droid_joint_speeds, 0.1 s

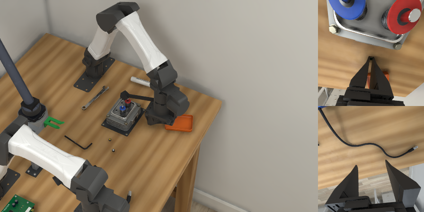R joints -1 26 74 81 87 4, 397 -294 115, -2 5 -100, 9 100 5, 75. L joints 19 23 101 55 91 23, 358 179 12, 1 1 -100, -6 100 1, 8. Camera 875 -861 1435, -28 59 -76, 89 45 3

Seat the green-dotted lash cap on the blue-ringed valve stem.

[0.00, 0.00, 0.00, 0.00, 0.00, 0.00, 0.00, 0.00, 0.00, -0.20, 0.39, 0.00, 0.00, 0.95]
